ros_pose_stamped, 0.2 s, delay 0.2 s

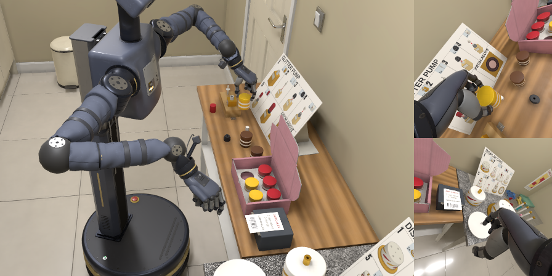R 441 -419 202, 5 -2 -100, 96 -26 5, 38, tips 15 10 124, 14 83 125, 7 44 74, -10 40 66, -21 39 60. L 441 273 170, 0 -4 -100, -99 15 0, 29, tips 16 -16 124, 16 -76 125, 7 -45 63, -10 -43 56, -22 -42 51. Base. Camera 610 -1308 1187, -16 77 -62, 97 23 4
right_pose: {position: {x: 0.4409, y: -0.4194, z: 0.2018}, orientation: {x: 0.794, y: 0.608, z: 0.015, w: 0.022}}
right_gripper: {position: 0.0385}
right_thumb: {thumb_x: 0.0149, thumb_y: 0.0100, thumb_z: 0.1242}
right_index: {index_x: 0.0145, index_y: 0.0833, index_z: 0.1252}
right_middle: {middle_x: 0.0066, middle_y: 0.0436, middle_z: 0.0742}
right_ring: {ring_x: -0.0097, ring_y: 0.0402, ring_z: 0.0659}
right_little: {little_x: -0.0214, little_y: 0.0387, little_z: 0.0599}
left_pose: {position: {x: 0.4414, y: 0.2725, z: 0.1704}, orientation: {x: 0.651, y: -0.759, z: 0.014, w: 0.013}}
left_gripper: {position: 0.0293}
left_thumb: {thumb_x: 0.0156, thumb_y: -0.0163, thumb_z: 0.1243}
left_index: {index_x: 0.0157, index_y: -0.0760, index_z: 0.1255}
left_middle: {middle_x: 0.0066, middle_y: -0.0452, middle_z: 0.0631}
left_ring: {ring_x: -0.0102, ring_y: -0.0426, ring_z: 0.0557}
left_little: {little_x: -0.0218, little_y: -0.0418, little_z: 0.0512}
base: {forward: 0.0000, left: 0.0000, turn_left: 0.000}

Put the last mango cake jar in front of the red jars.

right_pose: {position: {x: 0.4409, y: -0.4195, z: 0.2017}, orientation: {x: 0.794, y: 0.608, z: 0.015, w: 0.021}}
right_gripper: {position: 0.0380}
right_thumb: {thumb_x: 0.0154, thumb_y: 0.0099, thumb_z: 0.1243}
right_index: {index_x: 0.0143, index_y: 0.0833, index_z: 0.1252}
right_middle: {middle_x: 0.0066, middle_y: 0.0437, middle_z: 0.0743}
right_ring: {ring_x: -0.0098, ring_y: 0.0402, ring_z: 0.0658}
right_little: {little_x: -0.0212, little_y: 0.0387, little_z: 0.0599}
left_pose: {position: {x: 0.4583, y: 0.1723, z: 0.1781}, orientation: {x: 0.614, y: -0.789, z: 0.014, w: 0.015}}
left_gripper: {position: 0.0142}
left_thumb: {thumb_x: 0.0196, thumb_y: -0.0483, thumb_z: 0.1153}
left_index: {index_x: 0.0192, index_y: -0.0441, index_z: 0.1155}
left_middle: {middle_x: 0.0066, middle_y: -0.0453, middle_z: 0.0631}
left_ring: {ring_x: -0.0106, ring_y: -0.0421, ring_z: 0.0561}
left_little: {little_x: -0.0214, little_y: -0.0418, little_z: 0.0512}
base: {forward: -0.0001, left: 0.0000, turn_left: 0.000}
